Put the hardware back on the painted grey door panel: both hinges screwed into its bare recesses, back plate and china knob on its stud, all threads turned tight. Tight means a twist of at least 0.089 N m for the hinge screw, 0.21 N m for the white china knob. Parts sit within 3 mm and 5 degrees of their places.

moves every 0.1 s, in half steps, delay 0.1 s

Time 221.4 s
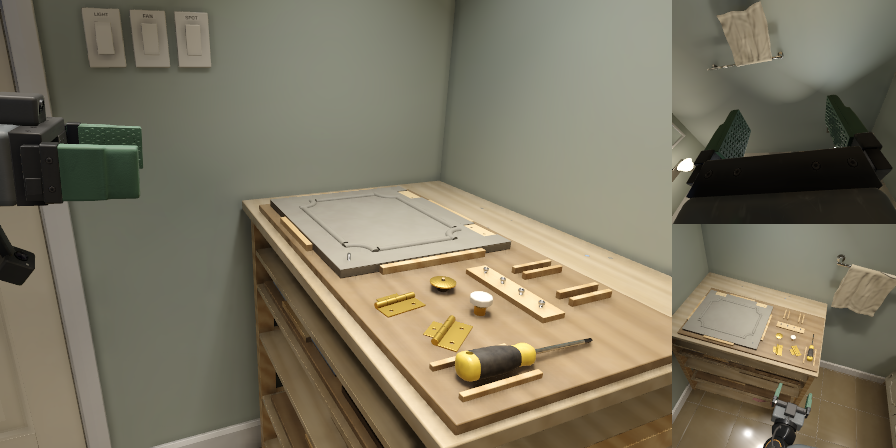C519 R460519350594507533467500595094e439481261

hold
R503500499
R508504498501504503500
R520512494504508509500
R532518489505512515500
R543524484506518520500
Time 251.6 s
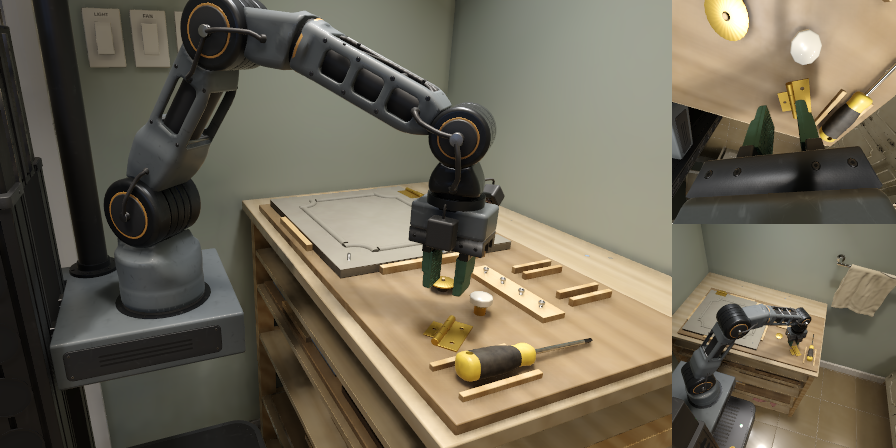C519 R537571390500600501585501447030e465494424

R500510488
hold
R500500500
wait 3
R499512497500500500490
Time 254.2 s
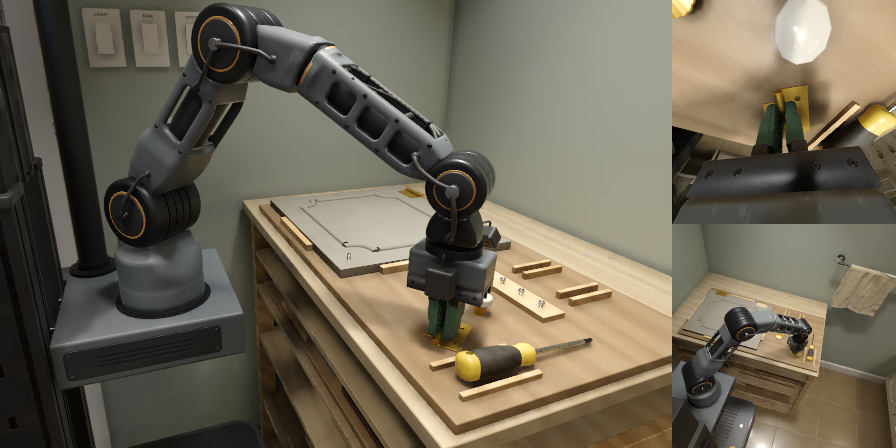C519 R537582387500600500585500448009e468497421

R504448509498506499500
R509440520498516499500
R516446543500534500500
R525462567502554501500
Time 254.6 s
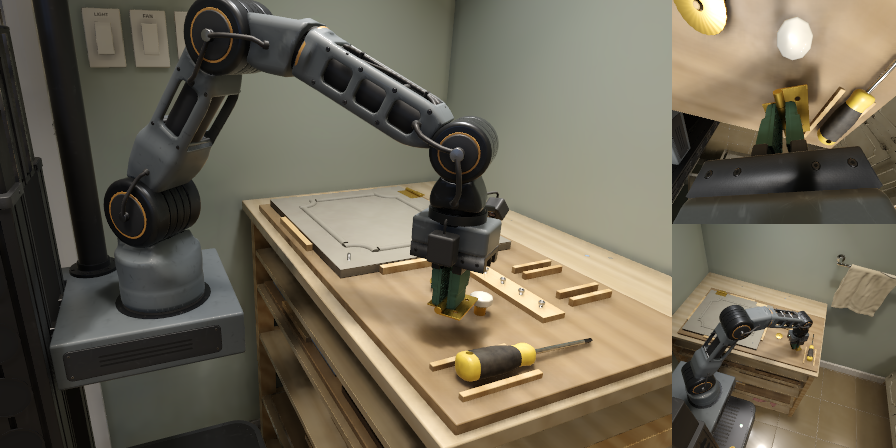C519 R539571392500600500577500437009e466494424

R534478589499570502500
R539492604499582502500
R542498611500588500500
R543498613498592499500
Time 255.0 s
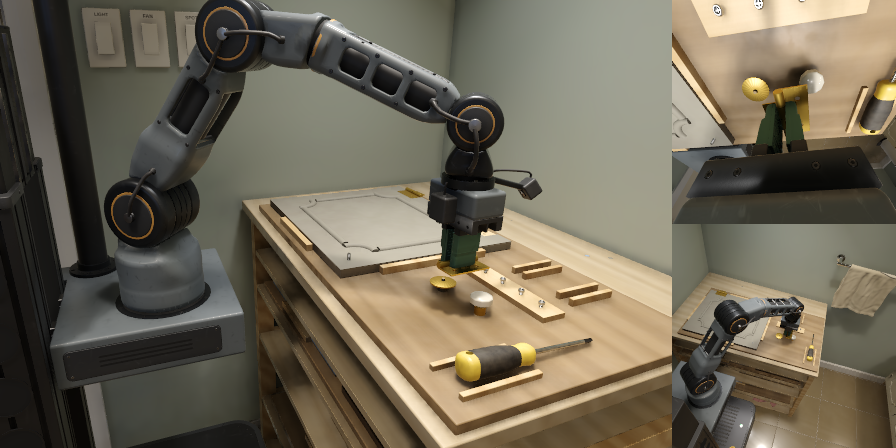C519 R547568414500600500529500404009e468494432

R543498613498594499500
R543500613500594500500
R543500613501594498500
R544500612499594497500
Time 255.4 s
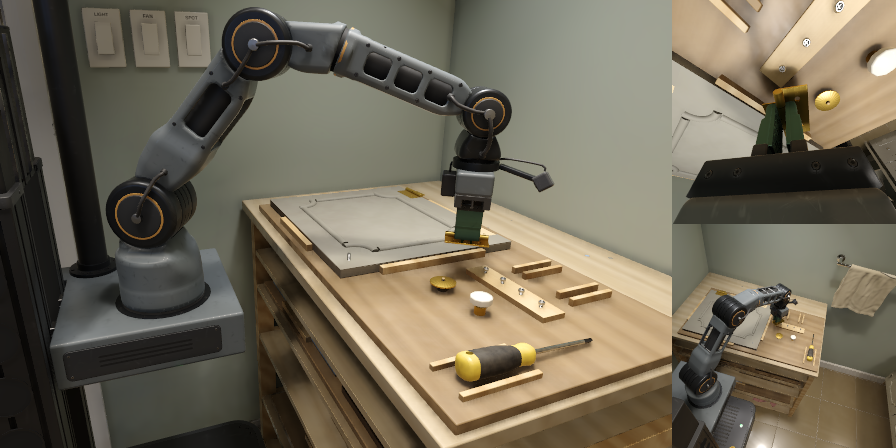C519 R557568439500600500460500408009e475498441

R542498611498592499500
R541500605500586500500
R534504589501570498500
R528508573501550498500
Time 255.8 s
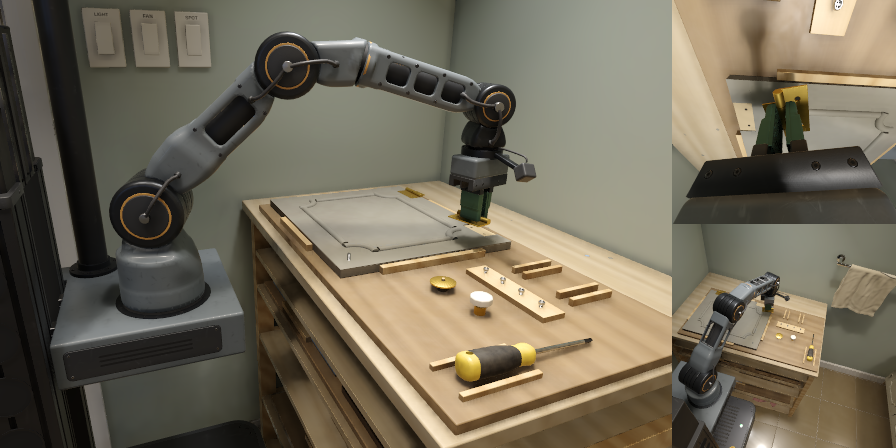C519 R565568462500600500414500449009e483506450

R520508552500530500500
R512508531500512500500
R506504513
R502502504
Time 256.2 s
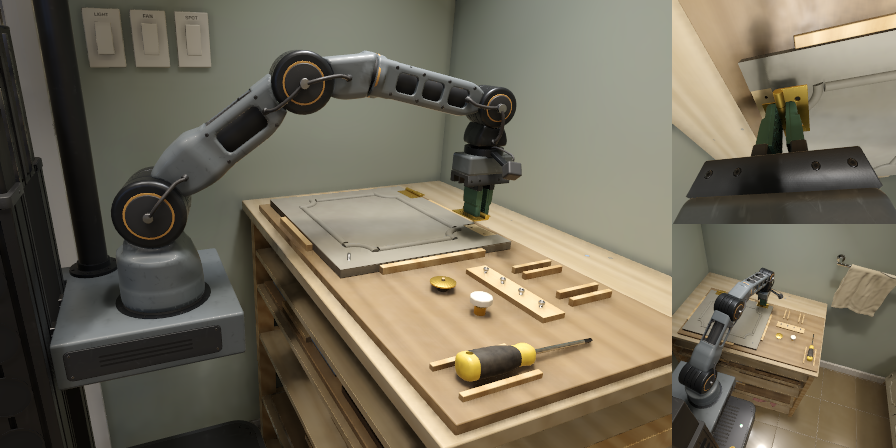C519 R568569470500600500408500461009e486511454

hold
hold
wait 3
R509506508498500499500
R520514517497500498500
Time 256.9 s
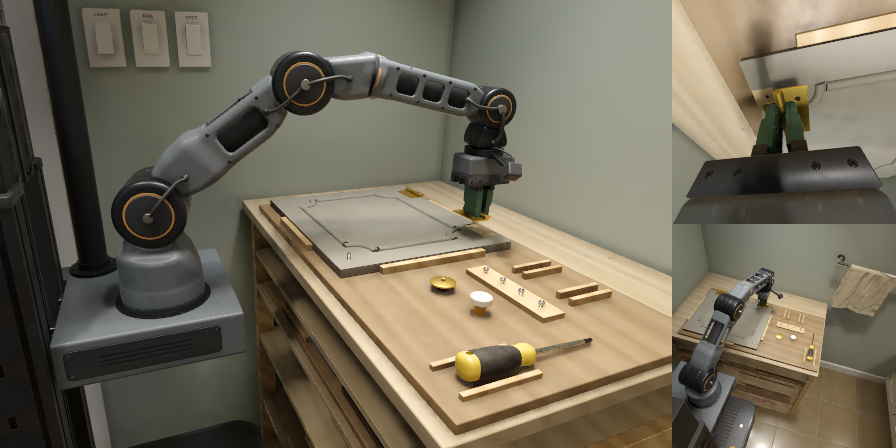C519 R568569470500600500408500461009e487512454

R528522527497500498500
R532526529495500497500
R526526526
R521526520497500498500
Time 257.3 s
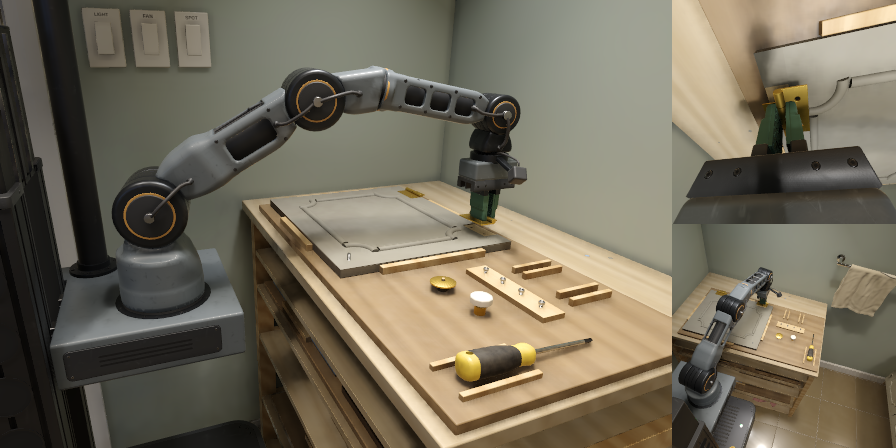C519 R574574475501600496408500461009e492521458

R513520510
R506516506
R502508501
R500504500
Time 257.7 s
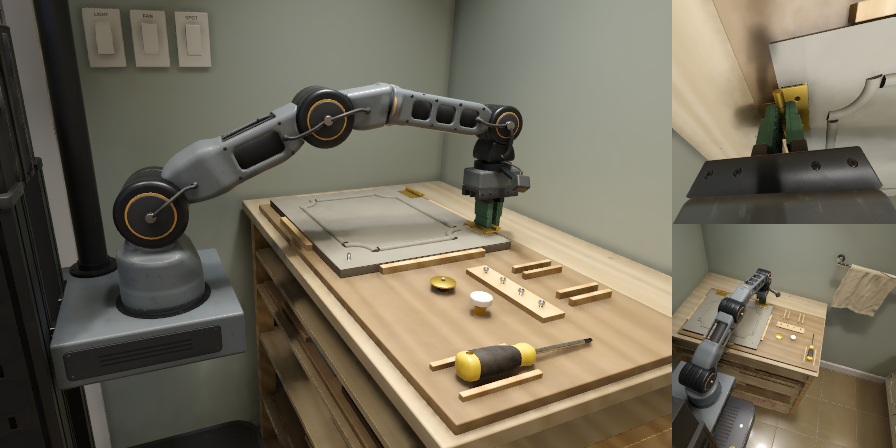C519 R577579478502600495408500461009e494525459

R499502502
R498500503
R497500505
R498500503
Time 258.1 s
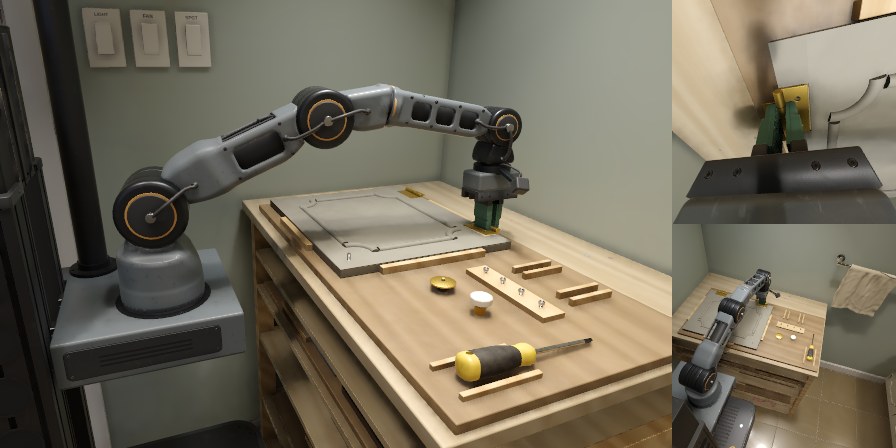C519 R577579478502600495408500461009e494525459

R498502503503500502500
R499502502505500503500
R497504501507500504500
R497502501505500503500
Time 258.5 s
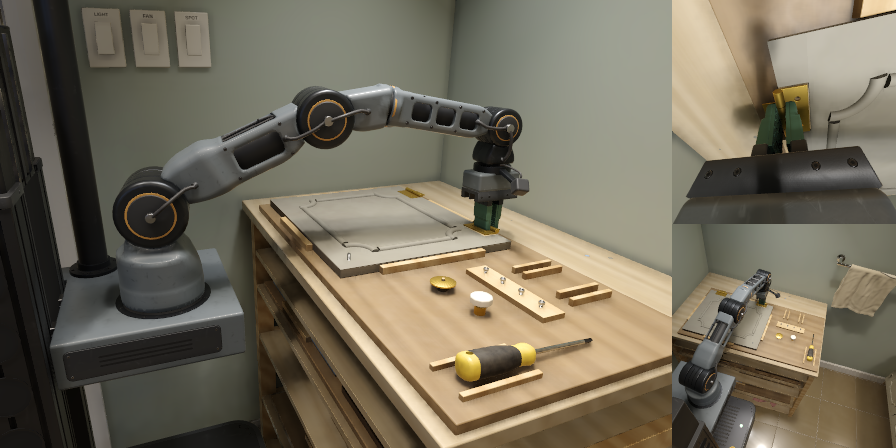C519 R577579478501600498408500461009e494525459

R497502501503500502500
R497502498
hold
hold
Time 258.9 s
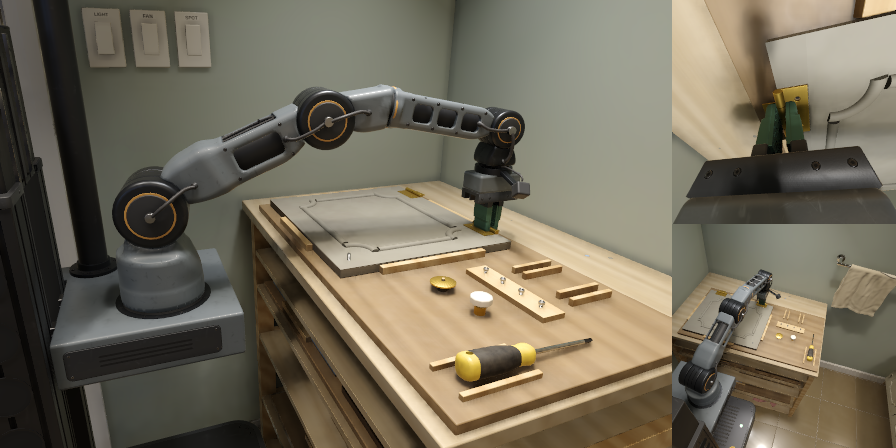C519 R576579478500600500408500461009e494525458

R500500500
hold
hold
R500500500500500500511
hold
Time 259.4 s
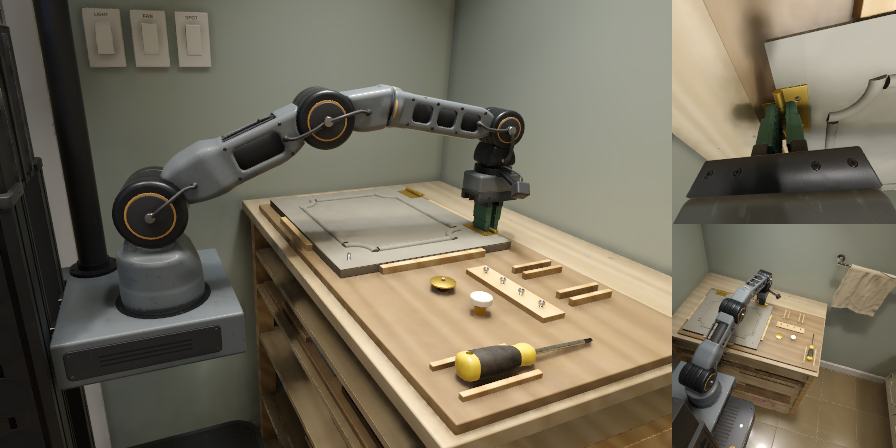C519 R576579478500600500408500461009e494525458

hold
hold
hold
hold
R499480497
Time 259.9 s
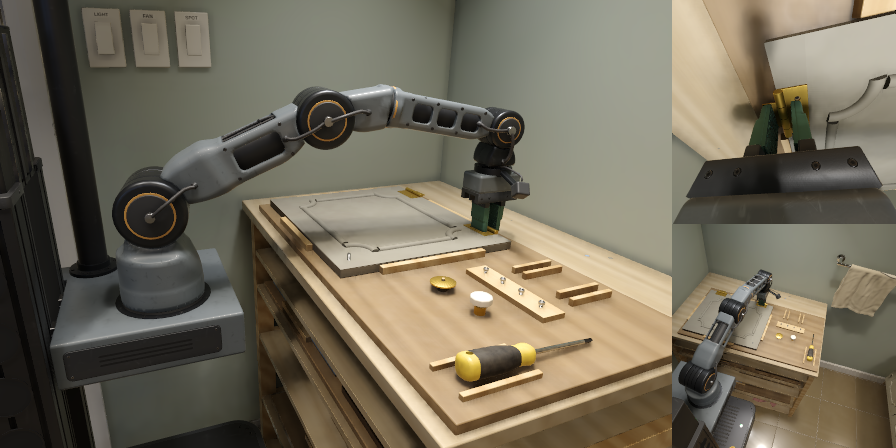C519 R576580478500600500408500461020e494525458

R499462494500498500500
R495452478500492500500
R488456458500484500500
R482466430500474500500
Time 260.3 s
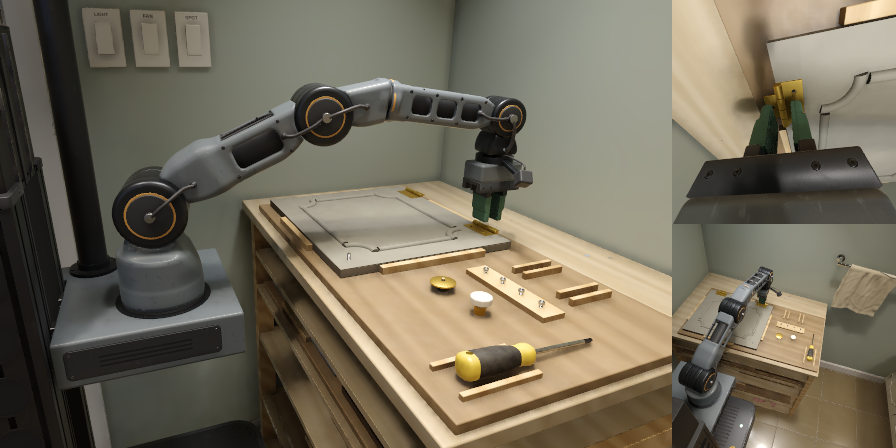C519 R575572474500600500410500457020e492520455

R476478410500466500500
R470488392502460501500
R469494387502458501500
R470502392500460500500
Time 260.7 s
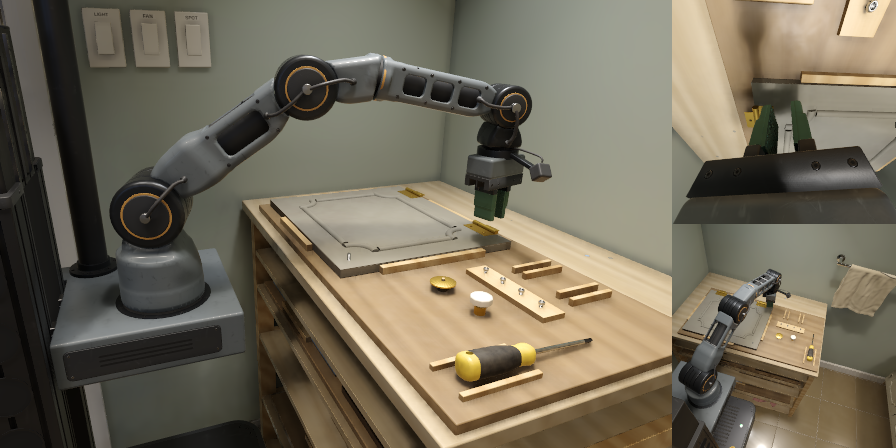C519 R569567454500600500424500435020e485508445

R473506403500466500500
R477510423500476500500
R484514441500484500500
R488518462
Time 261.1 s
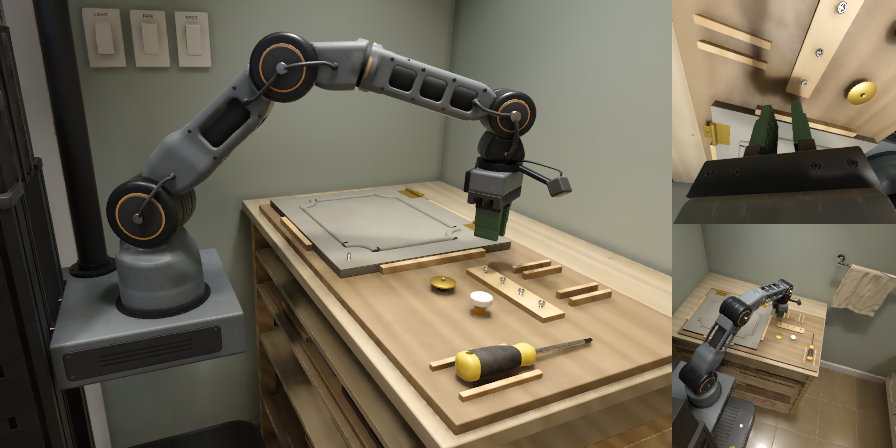C519 R564569434500600501441501419020e481504438

R493516477
R496508491
hold
R500500500
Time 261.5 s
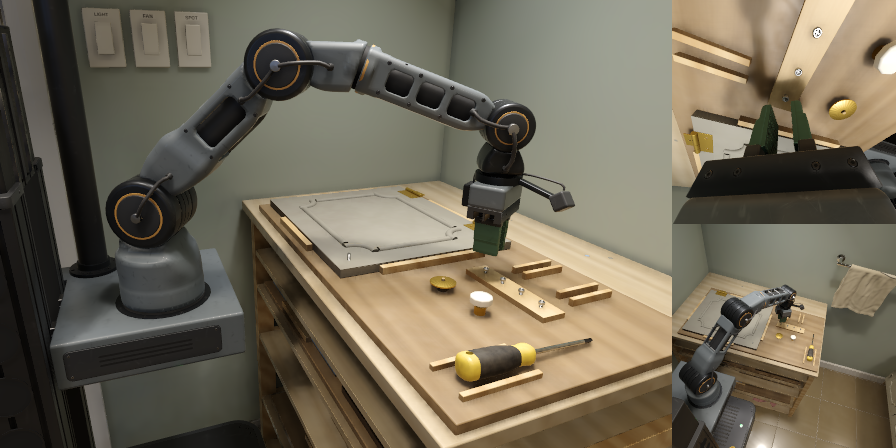C519 R563572430500600500442501418020e481504437

hold
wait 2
R500512500
R501526498
R501532498
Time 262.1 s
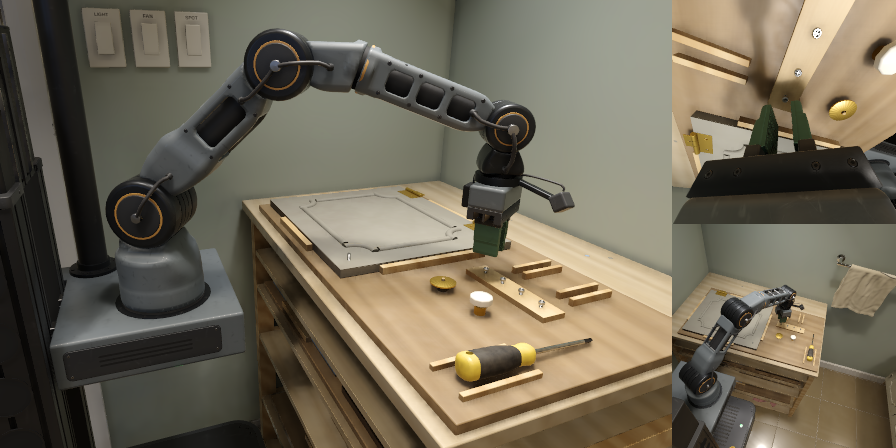C519 R563574430500600500442500418020e481504437

R499530497
R498522499
R500514500
R500506500
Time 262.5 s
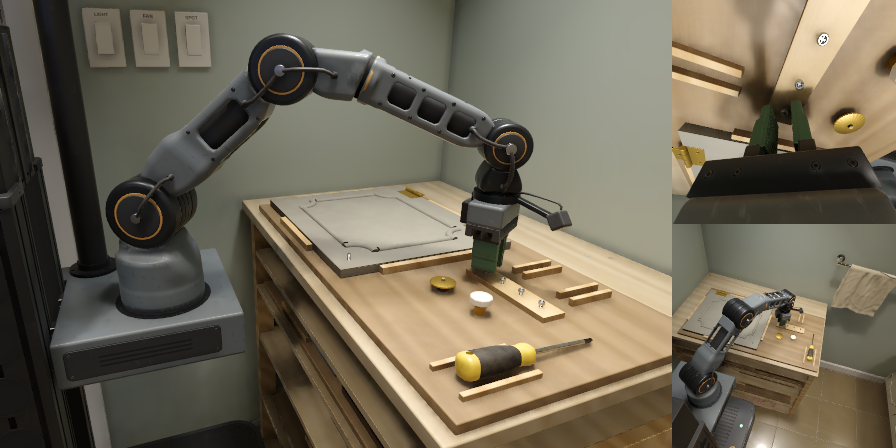C519 R563580430500600500442500418020e482505437

hold
hold
hold
R500500500499500502480
hold
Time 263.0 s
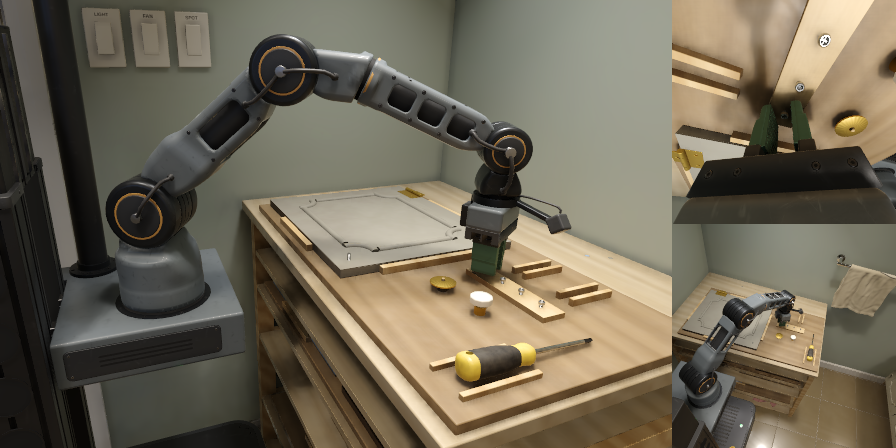C519 R563580430500600500442500418020e483506437

hold
hold
hold
hold
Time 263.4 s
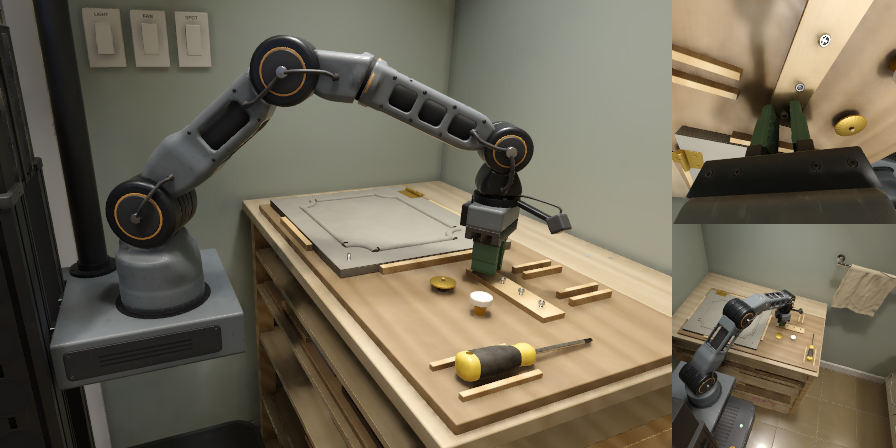C519 R563580430499600500442500418009e483506437

hold
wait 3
R500492500
R500482500
R500468504501498498500
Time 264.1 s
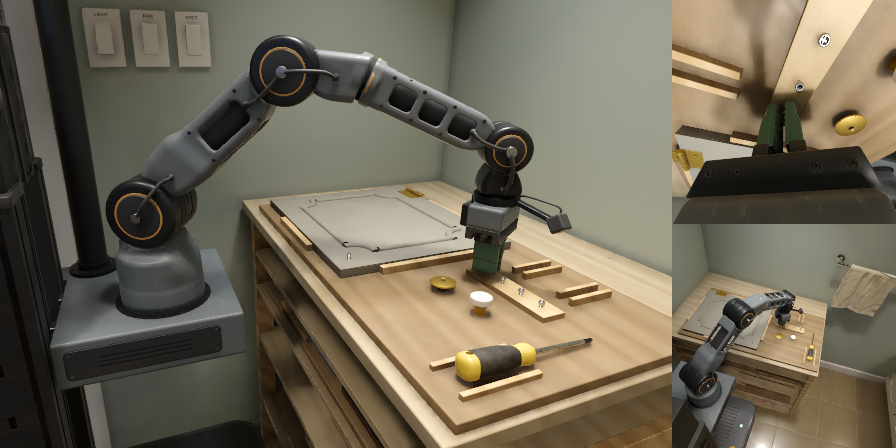C519 R563579430499600500442500418007e482505437

R498456515500494500500
R495456539500486500500
R491464565500476500500
R485478594500466500500
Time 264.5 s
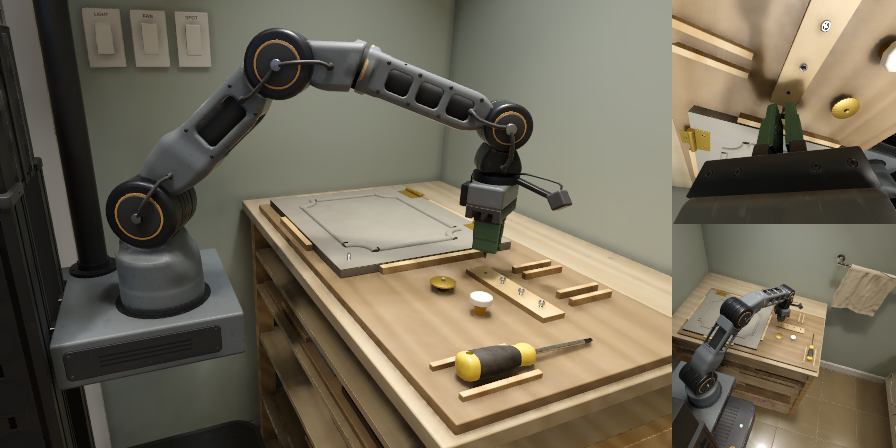C519 R562570436500600500449500414007e479502440

R482490613500460500500
R480496624500456500500
R479498626502454501500
R479498626502454501500
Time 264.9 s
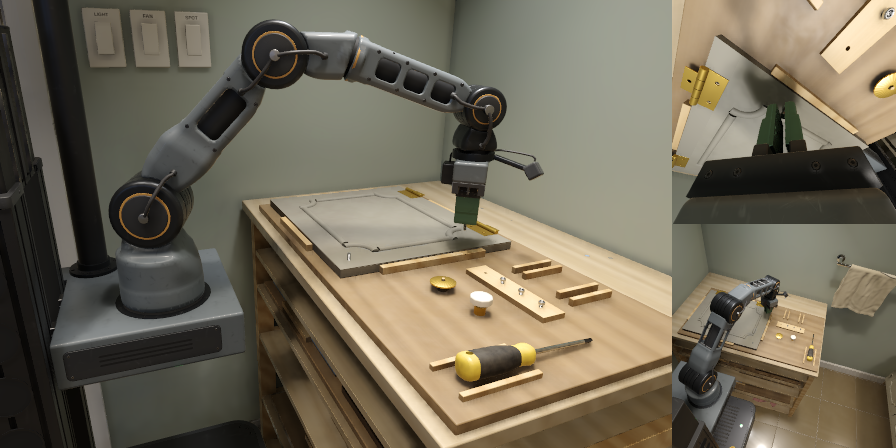C519 R558568461500600499478500402007e476500450

R479498626500454500500
R479498626500454500500
R479500626502456501500
R479500626502456501500
